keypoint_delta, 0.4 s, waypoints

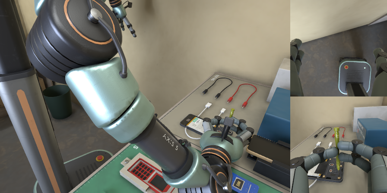R 228 318 408, 52 4 85, 85 -1 -52, 0, tips 0 -10 130, 12 7 131, -12 7 131. L -96 238 1097, 31 93 20, 54 0 -84, 126, tips 0 75 145, 12 -74 147, -12 -74 147. Base. Camera 398, 0 51 86, 100 0 0

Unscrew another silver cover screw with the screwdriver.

R484494512537498477532498471t500517490i500482485m500481484 L500500500498500500498499500 B500500500
